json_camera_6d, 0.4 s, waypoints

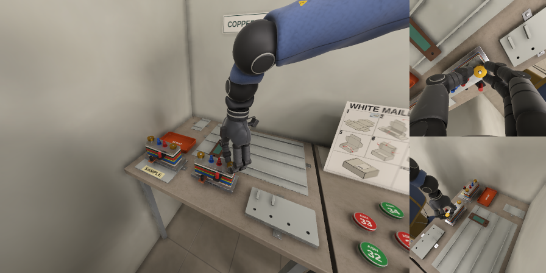R 93 91 507, 0 82 57, 40 52 -76, 19, tips 0 -19 176, 15 22 178, -15 22 178. Base. Head 7 34. Camera 471, 0 -83 -56
{"arm": {"position": [0.093, 0.091, 0.507], "rotation": [0.917, -0.228, 0.328, 0.399, 0.517, -0.757], "gripper": 0.019, "thumb": [0.000, -0.019, 0.176], "index": [0.015, 0.022, 0.178], "middle": [-0.015, 0.022, 0.178]}, "base": [0.000, 0.000, 0.000], "head": [0.117, 0.594]}

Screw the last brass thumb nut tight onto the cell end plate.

{"arm": {"position": [0.096, 0.091, 0.507], "rotation": [0.942, 0.187, -0.277, -0.335, 0.532, -0.778], "gripper": 0.000, "thumb": [0.000, 0.013, 0.160], "index": [0.015, -0.006, 0.166], "middle": [-0.015, -0.007, 0.166]}, "base": [0.000, 0.000, 0.001], "head": [0.117, 0.594]}
